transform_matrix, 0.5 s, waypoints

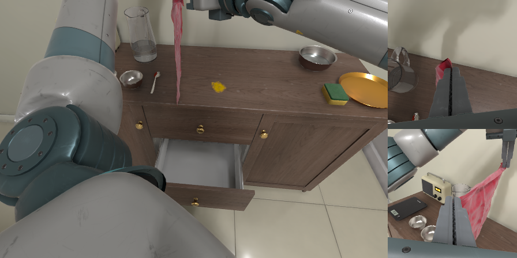R 436 483 1184, 8 97 -22, 99 -10 -11, 2. L 659 754 1181, 33 38 -86, 88 -45 14, 1. Camera 105 61 1340, 41 47 -78, 75 -66 0
right matrix: 0.130 0.988 0.078 0.436 0.210 -0.104 0.972 0.483 0.969 -0.110 -0.221 1.184; gripper: 0.002
left matrix: 0.340 0.880 0.331 0.659 0.805 -0.454 0.382 0.754 0.487 0.136 -0.863 1.181; gripper: 0.001

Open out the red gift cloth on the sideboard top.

right matrix: 0.189 0.933 0.305 0.561 0.290 -0.350 0.891 0.437 0.938 -0.080 -0.336 1.042; gripper: 0.000
left matrix: 0.415 0.793 0.446 0.791 0.641 -0.603 0.475 0.712 0.646 0.089 -0.758 1.044; gripper: 0.000
